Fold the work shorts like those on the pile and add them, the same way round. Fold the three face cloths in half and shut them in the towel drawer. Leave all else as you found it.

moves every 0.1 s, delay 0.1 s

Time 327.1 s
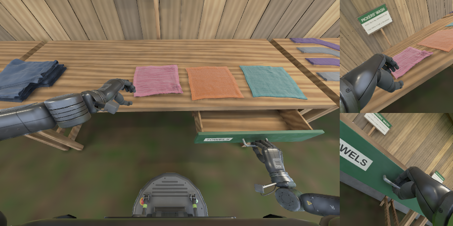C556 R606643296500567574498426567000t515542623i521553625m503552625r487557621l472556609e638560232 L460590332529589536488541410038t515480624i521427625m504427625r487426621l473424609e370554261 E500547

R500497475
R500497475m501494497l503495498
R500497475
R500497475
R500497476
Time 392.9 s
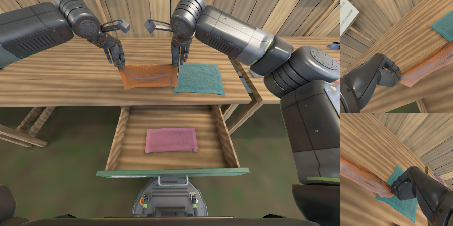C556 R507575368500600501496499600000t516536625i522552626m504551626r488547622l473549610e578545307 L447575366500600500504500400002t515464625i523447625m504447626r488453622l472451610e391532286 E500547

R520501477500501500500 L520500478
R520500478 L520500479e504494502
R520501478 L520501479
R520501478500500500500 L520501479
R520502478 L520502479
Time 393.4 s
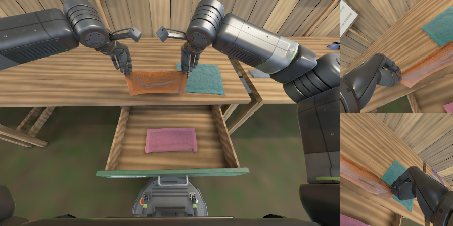C556 R517576357500600501497499600000t516536625i522552626m504551626r488547622l473549610e590546303 L457576356500600501503501400002t515464625i523447625m504447626r488453622l472451610e391530286 E500547

R520503478 L520503479
R519505479500500500500 L519505479501501500500
R519507479 L518508479
R516511481501500500500 L516512481
R514516483 L514517483e506503506
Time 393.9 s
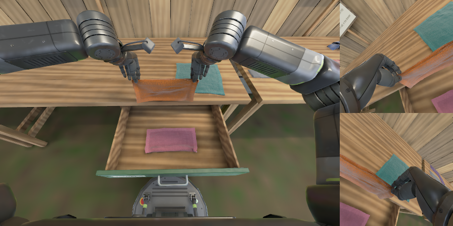C556 R526579347499600502497498600000t516537625i522552626m504551626r488547622l473549610e601549297 L466579346500600502502502400002t515464625i523447625m504447626r488453622l472451610e394530288 E500547

R512521485 L511521486501500501500e506503506
R510523487 L509523488
R508525489501501500500 L507524490
R505526491 L505526491
R503527493 L502526493501500500500
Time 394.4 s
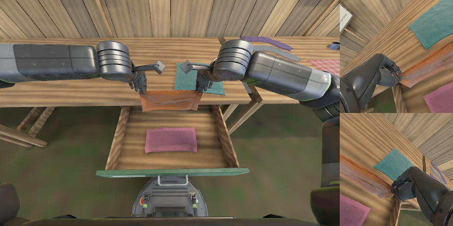C556 R532589340499600503498497600000t516537625i522552626m504551626r488547622l473549610e608555292 L472589340499600503502503400002t515464625i523447625m504447626r488453622l472451610e396532291 E500547

R501527495e503511496 L500527494
R500528496501500500500e502511496 L500528495
R500526496 L500527497501500499500
R500526496 L499525497
R500523497 L499522497501500500500
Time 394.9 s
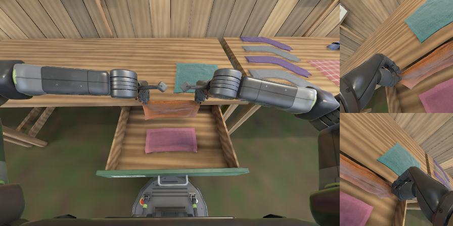C556 R533603338499600504498496600000t516537625i522552626m504551626r488547622l473549610e610562289 L473603337500600504502504400002t515464625i523447625m504447626r488453622l472451610e397540294 E500547

R500518499501500500500 L499518498e503508503
R500513499 L500514499
R500507499
L500502499
R500499499
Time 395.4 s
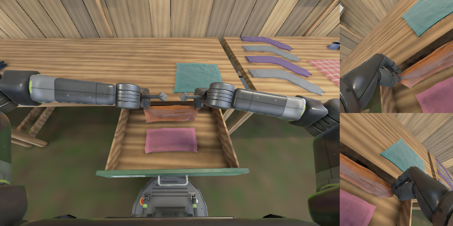C556 R533612338499600505498495600000t516537625i522552626m504551626r488547622l473549610e610566288 L473612337500600504502504400002t515463625i523447625m504447626r488453622l472451610e398544295 E500547

hold
hold
hold
L499498499
R501498499 L498498499
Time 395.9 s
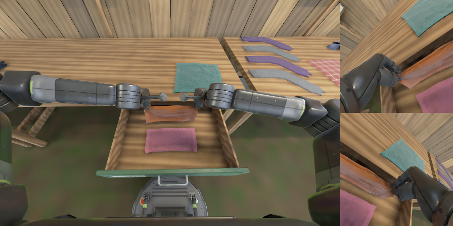C556 R533612338499600505498495600000t516537625i522552626m504551626r488547622l473549610e610566288 L473612337500600504502504400002t515463625i523447625m504447626r488453622l472451610e398544295 E500547

hold
L499499500
hold
hold
hold
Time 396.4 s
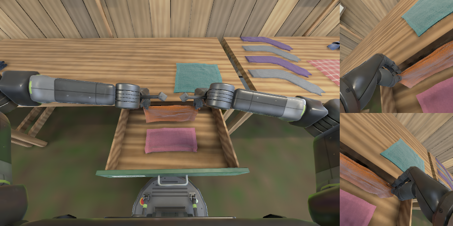C556 R533612338499600505498495600000t516537625i522552626m504551626r488547622l473549610e611566288 L472612337500600505502505400002t515463625i523447625m504447626r488453622l472451610e397544294 E500547

hold
hold
hold
hold
hold
hold
L499499499
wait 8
R500501496500500499500 L499502496
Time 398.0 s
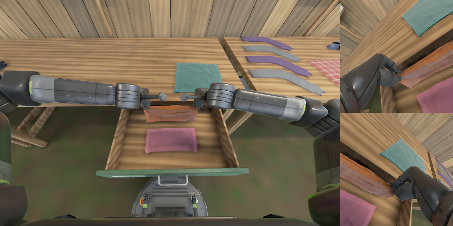C556 R533612338499600505498495600000t516537625i522552626m504551626r488547622l473549610e611566288 L472612337500600504502504400002t515463625i523447625m504447626r488453622l472451610e397544294 E500547

R499504492 L499505492
R498507488 L499507487501501500500
R498508485 L499508484
R499507483 L500508482
R499506482501500500500e502502497 L500507482501500500500
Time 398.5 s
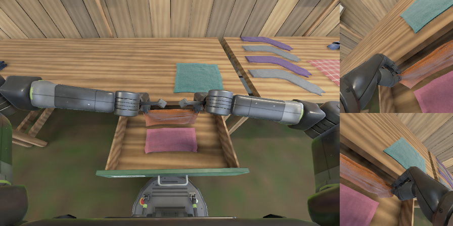C556 R532615333500600505498495600000t516537625i522552626m504551626r488547622l473549610e611568288 L472615332500600505501505400002t515463625i523447625m504447626r488453622l472451610e397546294 E500547

R500505481 L500505481
R500504481501500499500 L500504481501500500500
R500505481501500499500 L500504481e501503501
R500505482501500500500 L500505482501500500500e501503501
R500507483 L500507482e502506501
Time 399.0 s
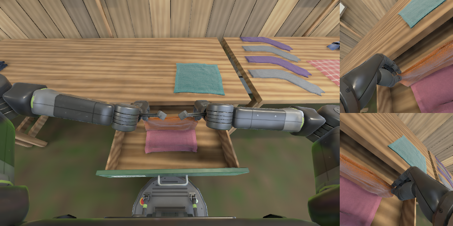C556 R532618324501600507498493600000t516537624i522552626m504551626r488547622l473549610e612570286 L472618323500600507501507400002t515463625i523447625m504447626r488453622l472451610e396549294 E500547

R500508483 L500509483e502509501
R500511483 L500511484e503510502
R500511485501500500500 L500511485501500500500e503510502
R500512486 L500512485
R500512486 L500512485
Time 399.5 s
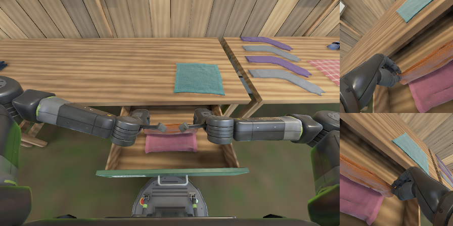C556 R532623317500600508498492600000t516537624i522552626m504551626r488547622l473549610e612574284 L472623316500600508501508400002t515463625i523447625m504446626r488453622l472451610e397553295 E500547

R500512486 L500512485
R500512486501500500500 L500512486501500500500
R500512485 L500512486
R500512485 L500512485
R500512485 L499512485e505511501
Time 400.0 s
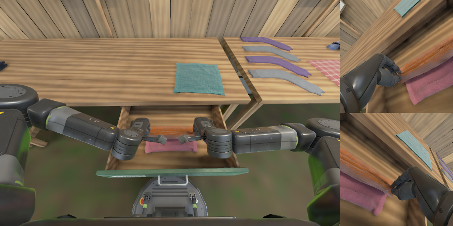C556 R532630310500600509498491600000t516537624i522552626m504551626r488547622l473549610e612579282 L473630309500600509501509400002t515463625i523447625m504446626r488453622l472451610e399560295 E500547

R500511486 L499512486e506511501
R500511486501500500500 L500512486501500500500e506512502
R500512486 L500512486
R500512485e498507497 L500512485
R500512485 L499512485
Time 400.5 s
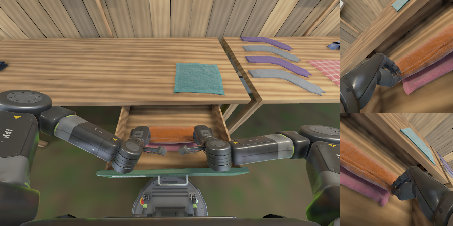C556 R532636303500600510498490600000t516537624i522552626m504551626r488547622l473549610e612584279 L472636302500600510501510401002t515463625i523447625m504446626r488453622l472451610e401566296 E500547

R500510487 L500511486501500500500
R501510489501500500500 L500510488
R501508491 L500508490
R501506492 L499506493
R500503495
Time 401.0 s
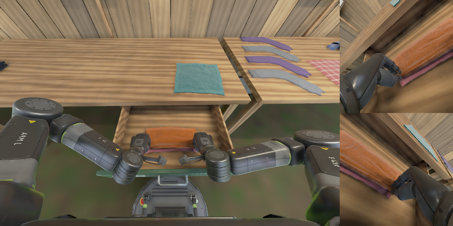C556 R532641298500599511498489599000t516537624i522552626m504551626r488547622l473549610e612588277 L472642297500599511502511401002t515463625i523447625m504446626r488453622l472451610e403573296 E500547

L500501498
hold
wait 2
R499499499500500499500t504536482i497478490m501491495r500503500l499502500 L500498499t504464481i497517491m500510494r499497500l500498500
R499498499t501515493i499498499m500505499r499511501l497513501 L500497499500500501500t501485493i498501497m500497497r499489501l498490501
R499498498499500500500t500490500i499517500m500521500r499523502l497524501 L500497499499500501500t500512500i499484500m500481500r499477502l498478501
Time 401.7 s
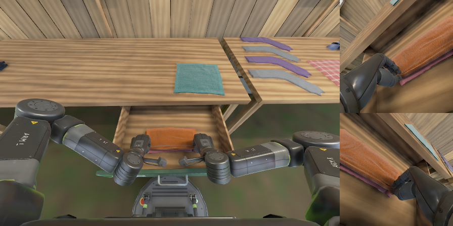C556 R532642297500599510498490599000t516537624i522552626m504551626r488548622l473549610e611589277 L473642296500599511502511401002t515463625i522447625m504446626r488452622l472451609e404574295 E500547

R499498498498500500500t500479500i499523499m500525500r500523500l500522500 L500498499498500500500t501523501i501479501m501478500r500478500l500477500
R500498498498500500500t500474501i499522499m501521500r501515499l501515499 L500498498498500500500t501526500i501478500m501480499r501485499
R500498499498500500500t500484500i500514498m500510499r501509498l501509499 L500498498498500500500t500514500i500488500m500491499r501492498l501491499
R500499499497500500500t500495500i500504500m500502500r500506499l501506499 L499499499497500500500i500496500m500498500r501493499l501493499
R500499500497500500500t500501500 L499499499497500500500t500499500i500501500
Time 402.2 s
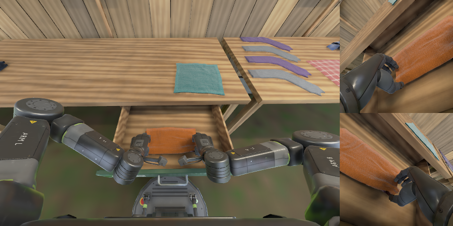C556 R532642296500600507498493600048t515515624i521578625m504578625r488574622l471577610e611588277 L473642296499600508501508400049t515485624i521422625m504421625r487426622l471424610e403573296 E500547

R500498500498500500500i500499500 L499498500498500500500r500497500e499494501
R501498500498500500500 L499498500498500500500e499494501
R501497500497500500500 L499497500497500500500e497493500
R501497500495500500500 L499497500495500500500e495493499
R501494501495500500500 L499494501495500500500e494490500
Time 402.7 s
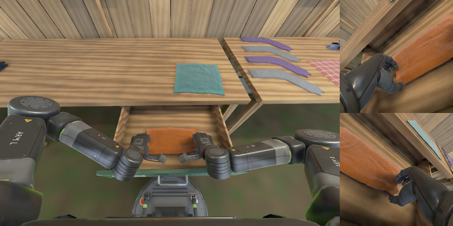C556 R533641297500600503498497600046t515516624i521577625m504577625r487577621l472579609e612587278 L472641296499600503501503400046t515484624i521423625m504422625r488422622l472420609e402571296 E500547

R501492502495500500500 L499492502495500500500
R501487504495500500500 L499488504495500500500
R501485506495500500500 L499485506495500499500
R501482511496500500500 L498482511496500499500
R501480517497500500500 L497480517497500500500
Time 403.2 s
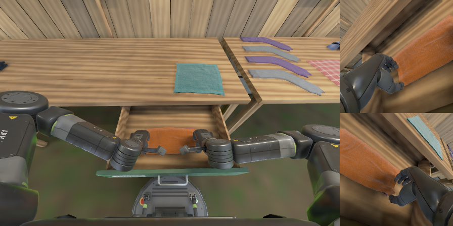C556 R533637298500600494498506600046t515516624i521577625m504577625r487577621l472579609e613582279 L472637297500600494501494400046t515484624i521423625m504422625r488422622l472420609e399565295 E500547

R502477523e502480509 L497477524e492475497
R502475527e502479509 L497475527e493474497
R503475529502500500500e501481507 L497474529502500500500e493477496
R502477528504500500500 L498476527504500500500e494483496
R501480524504500500500 L499480524504500500500e496488497
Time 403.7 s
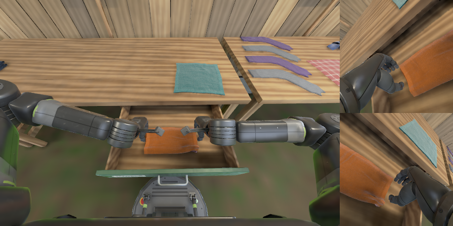C556 R534626309500600492498508600046t515517624i521577625m504577625r487577621l472579609e614573283 L470626308500600492501492400046t515484624i521423625m504422625r488422622l472420609e395553293 E500547

R500484518504500500500 L499485518504500500500e497490498
R500491510 L499492510
L500496503
hold
hold
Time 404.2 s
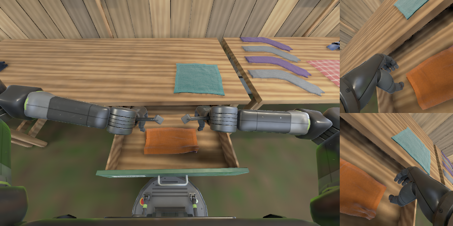C556 R534620318500600496498504600046t515517624i521577625m504577625r487577621l472579609e614570284 L470620317500600497501497400046t515484624i521423625m504422625r488422622l472420609e394550292 E500547

hold
hold
hold
L500500499
hold
R499500499
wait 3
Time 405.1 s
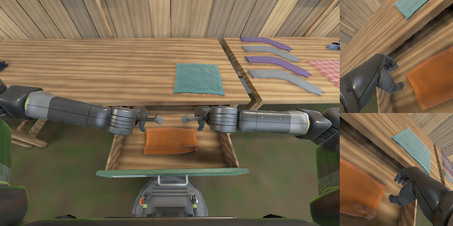C556 R534621318500600497498503600046t515517624i521577625m504577625r487577621l472579609e614570284 L470620317500600497501497400046t515484624i521423625m504422625r488422622l472420609e394550292 E500547

R499503498501500500500
R498508497502500500500
R496514495504500500500
R495517494505500500500
R495519493505501500500
R496519492505501500500
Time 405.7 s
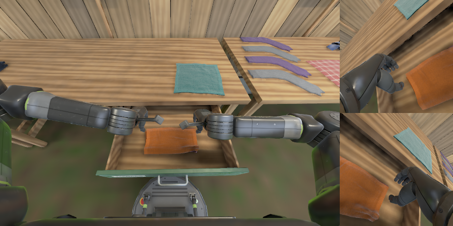C556 R533627316500600502498498600046t515517624i521577625m504577625r487577621l472579609e612576284 L470620317500600497501497400046t515484624i521423625m504422625r488422622l472420609e394550292 E500547

R498519492505501500500
R499518491505500500500
R500518491
R500518490e499509496
R500515488
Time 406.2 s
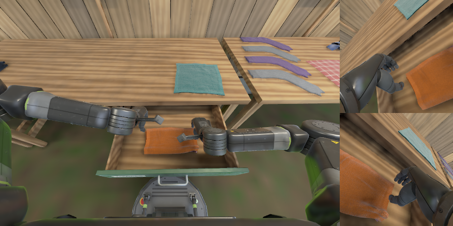C556 R532635313500600508499492600046t515517624i521577625m504577625r487577621l472579609e611582281 L470620317500600497501497400046t515484624i521423625m504422625r488422622l472420609e394550293 E500547

R500510484
R500505481
R500502479
R500501480
R500500482
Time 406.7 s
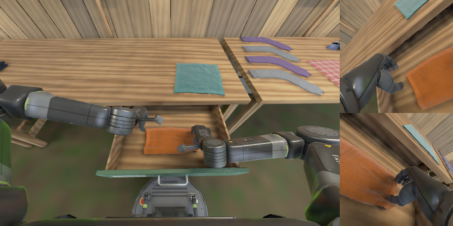C556 R532640305500600509499491600046t515517624i521577625m504577625r487577621l472579609e611586279 L470620317500600497501497400046t515484624i521423625m504422625r488422622l472420609e394550293 E500547

R500500485e499503499
R500499489
R500499493
R500499497
hold
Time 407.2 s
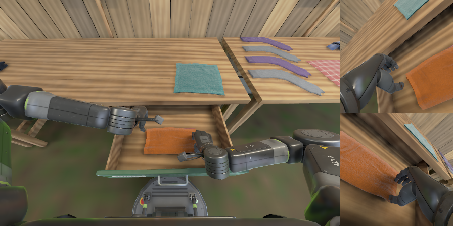C556 R532641299500600509499491600046t515517624i521577625m504577625r487577621l472579609e611588278 L470620317500600497501497400046t515484624i521423625m504422625r488422622l472420609e394550293 E500547

hold
R500496500497500500500
R499492501494500500500
R499486504492500500500
R500481507491500500500
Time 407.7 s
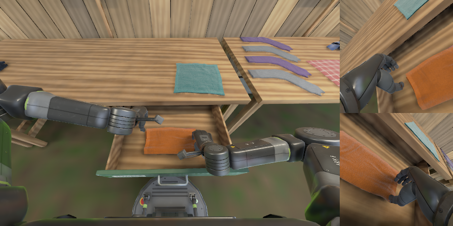C556 R532639299500600503499497600046t515517624i521577625m504577625r487577621l472579609e611586279 L470620317500600497501497400046t515484624i521423625m504422625r488422622l472420609e394550293 E500547

R501476512492500501500
R502474517495500501500
R503474521e504479507
R504476523e503480506
R504479523501500500500e502484504
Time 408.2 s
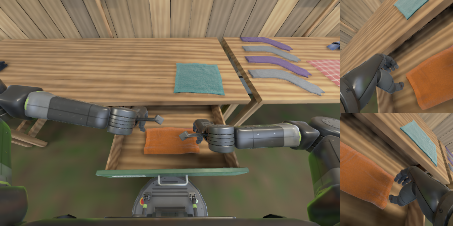C556 R533628307499600494499506600046t515517624i521577625m504577625r487577621l472579609e613578282 L470620317500600497501497400046t515484624i521423625m504422625r488422622l472420609e394550292 E500547

R503483522502500500500e502488503
R503487518
R503490514502500500500
R502494507
hold
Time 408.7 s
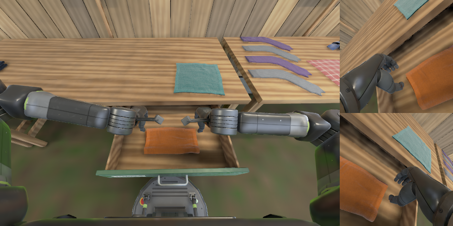C556 R534621316499600496499504600046t515517624i521577625m504577625r487577621l472579609e614572283 L470620316500600497501497400046t515484624i521423625m504422625r488422622l472420609e394550292 E500547

R500499500
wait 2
R508493501 L504496502
R517487504501501500500 L509492505
R528481507 L514488508501501500500
R535480508502501499500 L516486509
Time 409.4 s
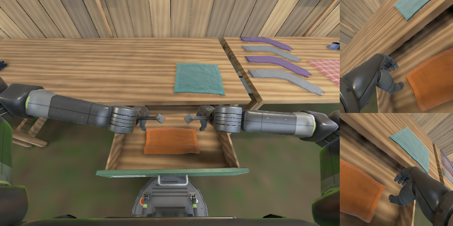C556 R539618318500600497500503600046t515517624i521577625m504577625r487577621l472579609e619568279 L472618318500600497501497400046t515484624i521423625m504422625r488422622l472420609e397548294 E500547

R539480508502501499500 L517486510501501500500
R540481508 L517485510
R541484509501501500500 L517486510501501500500e515490509
R542487509501501500500 L517485510e514489508
R543489508501501500500 L517485510501501500500e516490508
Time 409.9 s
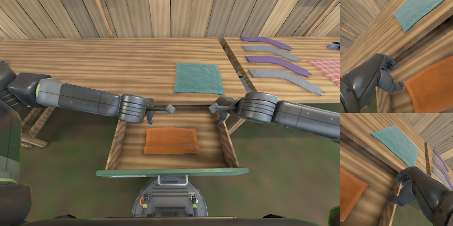C556 R556610322500600499501501600046t515517624i521577625m504577625r487577621l472579609e629561265 L480612323500600498500498400046t515484624i521423625m504422625r488422622l472420609e402545298 E500547

R542490508 L516485510501501500500
R539492507500501500500 L515487510
R535493507 L513488509501501499500
R529496505 L510490507
R522497503 L508492505
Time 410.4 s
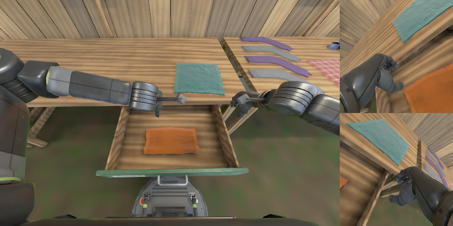C556 R576606327500600500502500600046t515517624i521577625m504577625r487577621l472579609e635556249 L488606328500600499498499400046t515484624i521423625m504422625r488422622l472420609e409542302 E500547

R512498501 L504495502
R504498500501501500500
hold
L499499499
hold
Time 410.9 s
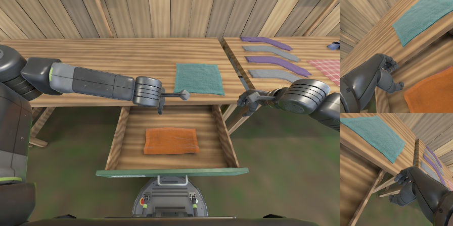C556 R583605328500600500503500600046t515517624i521577625m504577625r487577621l472579609e636555245 L490604330500600500498500400046t515484624i521423625m504422625r488422622l472420609e411541302 E500547

R499499499
hold
R498499499
hold
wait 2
R498494507 L502495507500501500500
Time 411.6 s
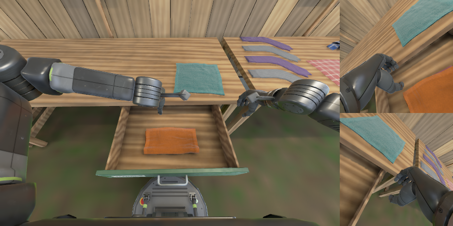C556 R582605328500600500503500600046t515517624i521577625m504577625r487577621l472579609e636555245 L490604330500600500498500400046t515484624i521423625m504422625r488422622l472420609e411541302 E500547

R497490514 L505491515
R496486523 L509488524500501500500
R496486528e493499526 L511487529500501500500e513493504
R495485531 L512487532501501500500e516493505
R495487532500501499500 L512490533501501500500e516496505
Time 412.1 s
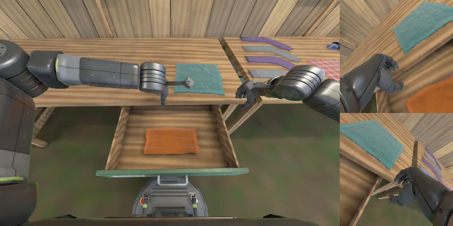C556 R581601337500600500503500600046t515517624i521577625m504577625r487577621l472579609e634555252 L494600340500600499496499400046t515484624i521423625m504422625r488422622l472420609e414539303 E500547

R494491532 L512493533e518500506
R494494533500501500500 L513496534500501500500e521503507
R494497533 L514499533e521505507
R494498534501501500500 L515498533501501499500e524505507
R493498534 L515498533501501499500e524505506
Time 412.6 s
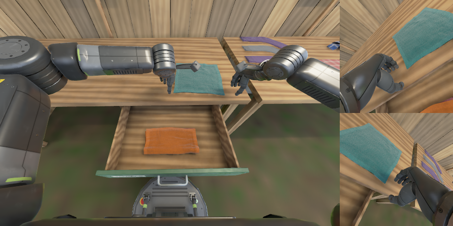C556 R579598354500600499505501600046t515517624i521577625m504577625r487577621l472579609e628556267 L501598357499600499495499400046t515484624i521423625m504422625r488422622l472420609e424539306 E500547

R493498533 L514498533
R493498533500501500500 L513499533501501500500
R494498533 L513499533
R494498533501501500500 L512499534501501500500
R494499533501501499500 L511499534
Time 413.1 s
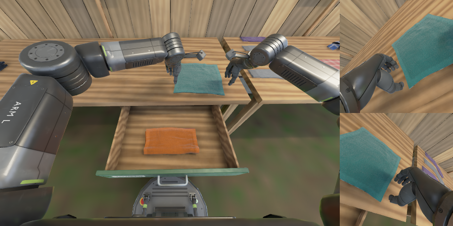C556 R576598371500600499506501600046t515517624i521577625m504577625r487577621l472579609e619557280 L509598374499600500493500400046t515484624i521423625m504422625r488422622l472420609e437542309 E500547

R494501533 L509501535
R495503533 L509502535
R496505530 L507504532
R496505526 L506505528
R497504520 L504505522
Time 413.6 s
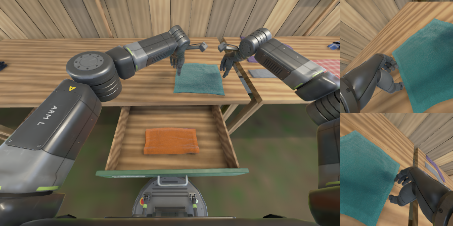C556 R574600388500600499507501600046t515517624i521577625m504577625r487577621l472579609e608558291 L513599391499600499492499400046t515484624i521423625m504422625r488422622l472420609e455548309 E500547

R498503515 L503503516
R498501509 L500501508
hold
L497499499
hold
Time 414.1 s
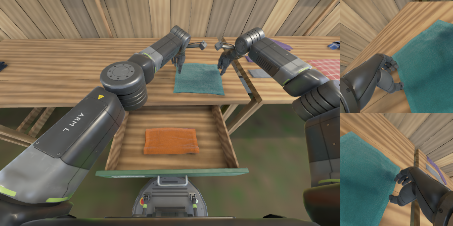C556 R573601394501600500507500600046t515517624i521577625m504577625r487577621l472579609e601558296 L515601398500600500492500400046t515484624i521423625m504422625r488422622l472420609e473551304 E500547

hold
hold
hold
R500501500 L498501497
R501504500 L498504498501500499500
R501507501501500501500 L498508498501501498500
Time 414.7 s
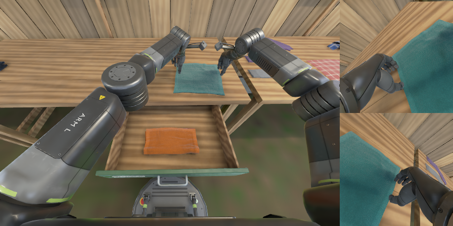C556 R573602394501600500507500600046t515517624i521577625m504577625r487577621l472579609e601559296 L515602398500600501492501400046t515484624i521423625m504422625r488422622l472420609e473552304 E500547

R501508501 L498509498502501498500
R502509501e499502501 L498510497502501498500
R501510500 L499510497502500498500
R500510500 L499510498501500498500
R500510499 L499510498
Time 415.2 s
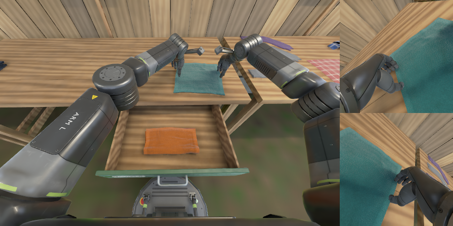C556 R574607394500600500507500600046t515517624i521577625m504577625r487577621l472579609e601560296 L515607398503600503491503400046t515484624i521423625m504422625r488422622l472420609e466554306 E500547

R500510499 L498510497
R499509499 L498509497
R499506499 L498506498
R499504499 L499504498
hold
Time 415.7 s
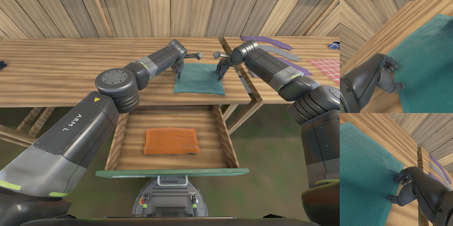C556 R574612395500600500507500600046t515517624i521577625m504577625r487577621l472579609e601562295 L515612398503600503491503400046t515484624i521423625m504422625r488422622l472420609e466557306 E500547

R499500498
hold
hold
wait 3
L498498497
L497498496
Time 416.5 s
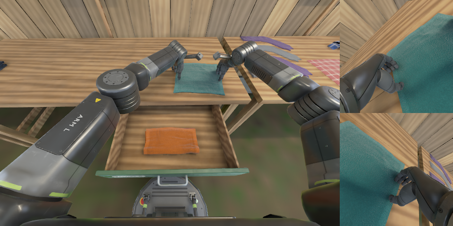C556 R574612394500600500507500600046t515517624i521577625m504577625r487577621l472579609e601563295 L515612398503600503491503400046t515484624i521423625m504422625r488422622l472420609e466558306 E500547

L497498497
hold
hold
hold
R499499499 L499500498
R499500499 L499501498
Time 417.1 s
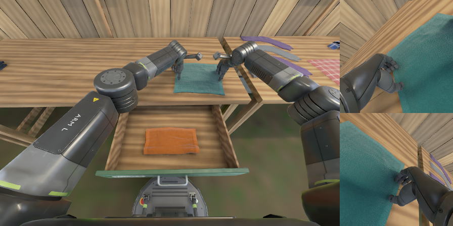C556 R574612394500600500507500600046t515517624i521577625m504577625r487577621l472579609e601563295 L515612398503600503491503400046t515484624i521423625m504422625r488422622l472420609e465557307 E500547

R499502499 L499502498
R499502499 L499502498
R499503499 L499503498
hold
hold
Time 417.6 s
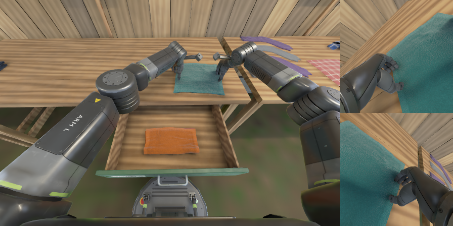C556 R575613395500600501507499600046t515517624i521577625m504577625r487577621l472579609e601563296 L515613398503600503491504400046t515484624i521423625m504422625r488422622l472420609e466558307 E500547

R499503499500500500500 Lm500501500
Lt500500501
Ri501501501
hold
Rm500501500
hold
Rt500502500i500496500m500498500r500497500l500497500 Lt500497500i500502500m500503500r500503500l500504500
R499502499t500505500i500494499m500495500r500495500l500495500 Lt500495500i500505500m500505500r500505500l500506500
Ri500494499l500495500 Lm500505500r500505500
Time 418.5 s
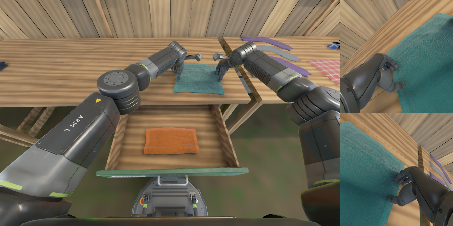C556 R575613395499600501507499600045t515516624i521576626m504577625r487577621l472579609e601563296 L515613398504600503491503400044t515483625i521423625m504423625r488423622l472421609e467558307 E500547

Ri500494500m500495500r500495500l500495500 Lt500494500i500505500m500505500r500505500l500506500
Rt500504500i500496500m500496500r500495500l500495500 L498502499501500500500t501494500i500504500m500505500r500505500l500506500
Rt500504500i500496500m500496500r500495500l500495500 Lt501494499i500505500m500505500r500505500l501505500
Rt500505500i500494500m500496500r500495500l500495500 Lt501493499i500505500m500505500r500505500l501505500
Rt500505500m500496500r500495500l500495500 Li500505500m500505500r500505500l500505500
